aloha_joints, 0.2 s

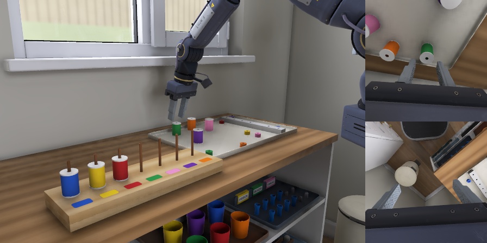R joints -45 27 -9 102 -13 64 43, 377 -10 292, 0 0 -100, 0 100 0, 110. L joints 40 45 -8 74 -17 33 12, 467 609 76, 17 19 -97, -72 69 0, 44. Torso joints 542. Base. Camera -527 665 289, 97 -8 -23, -8 -100 0
[0.693, 0.786, -0.131, 1.295, -0.289, 0.574, 0.216, 0.40, -0.779, 0.476, -0.163, 1.773, -0.231, 1.118, 0.750, 1.00, 0.542, 0.000, 0.000, 0.000]

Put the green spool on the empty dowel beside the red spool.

[0.701, 0.823, -0.133, 1.285, -0.288, 0.546, 0.217, 0.40, -0.779, 0.476, -0.163, 1.773, -0.231, 1.118, 0.750, 1.00, 0.542, 0.000, 0.000, 0.000]
